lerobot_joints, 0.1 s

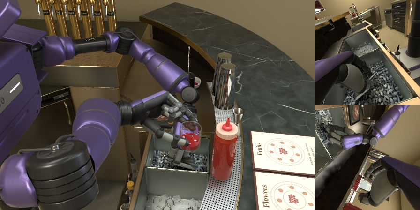R joints 107 4 -109 114 -161 75 -148, 750 149 1169, 91 -22 -36, 24 97 0, 74, tips 26 29 218, 42 129 220, 11 129 219, -18 75 98, -39 73 89. L joints 80 52 -103 84 126 -57 -67, 668 375 792, -21 0 -98, -10 99 2, 9, tips 27 -62 218, 42 -98 219, 12 -98 218, -17 -75 98, -39 -74 89. Torso joints 518. Camera 790 -718 1926, -14 80 -59, 99 15 -3
{"right_j1.pos": 107.2, "right_j2.pos": 4.1, "right_j3.pos": -109.2, "right_j4.pos": 113.6, "right_j5.pos": -160.5, "right_j6.pos": 75.4, "right_j7.pos": -147.8, "right_grip.pos": 44, "right_thumb_x.pos": 26.5, "right_thumb_y.pos": 29.0, "right_thumb_z.pos": 217.7, "right_index_x.pos": 42.0, "right_index_y.pos": 129.2, "right_index_z.pos": 219.5, "right_middle_x.pos": 10.8, "right_middle_y.pos": 128.9, "right_middle_z.pos": 219.0, "right_ring_x.pos": -17.9, "right_ring_y.pos": 74.9, "right_ring_z.pos": 98.1, "right_little_x.pos": -38.7, "right_little_y.pos": 73.0, "right_little_z.pos": 89.2, "left_j1.pos": 79.6, "left_j2.pos": 52.3, "left_j3.pos": -103.1, "left_j4.pos": 83.5, "left_j5.pos": 125.8, "left_j6.pos": -57.3, "left_j7.pos": -67.1, "left_grip.pos": 5, "left_thumb_x.pos": 26.9, "left_thumb_y.pos": -62.5, "left_thumb_z.pos": 217.8, "left_index_x.pos": 42.1, "left_index_y.pos": -97.9, "left_index_z.pos": 219.3, "left_middle_x.pos": 11.6, "left_middle_y.pos": -98.0, "left_middle_z.pos": 218.3, "left_ring_x.pos": -17.4, "left_ring_y.pos": -75.0, "left_ring_z.pos": 98.1, "left_little_x.pos": -38.5, "left_little_y.pos": -73.7, "left_little_z.pos": 89.3, "t1.pos": 517.7}

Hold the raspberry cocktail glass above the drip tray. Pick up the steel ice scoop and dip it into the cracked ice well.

{"right_j1.pos": 107.3, "right_j2.pos": 4.1, "right_j3.pos": -109.1, "right_j4.pos": 113.7, "right_j5.pos": -160.5, "right_j6.pos": 75.4, "right_j7.pos": -147.8, "right_grip.pos": 35, "right_thumb_x.pos": 28.2, "right_thumb_y.pos": 60.2, "right_thumb_z.pos": 212.6, "right_index_x.pos": 40.4, "right_index_y.pos": 114.3, "right_index_z.pos": 216.5, "right_middle_x.pos": 10.7, "right_middle_y.pos": 115.0, "right_middle_z.pos": 214.8, "right_ring_x.pos": -18.4, "right_ring_y.pos": 75.5, "right_ring_z.pos": 97.7, "right_little_x.pos": -37.6, "right_little_y.pos": 72.4, "right_little_z.pos": 89.8, "left_j1.pos": 79.0, "left_j2.pos": 54.6, "left_j3.pos": -103.0, "left_j4.pos": 87.5, "left_j5.pos": 123.2, "left_j6.pos": -52.6, "left_j7.pos": -67.5, "left_grip.pos": 0, "left_thumb_x.pos": 27.8, "left_thumb_y.pos": -88.7, "left_thumb_z.pos": 208.8, "left_index_x.pos": 39.5, "left_index_y.pos": -86.0, "left_index_z.pos": 215.1, "left_middle_x.pos": 10.0, "left_middle_y.pos": -81.3, "left_middle_z.pos": 209.7, "left_ring_x.pos": -18.1, "left_ring_y.pos": -75.0, "left_ring_z.pos": 98.2, "left_little_x.pos": -37.8, "left_little_y.pos": -73.7, "left_little_z.pos": 89.5, "t1.pos": 517.8}
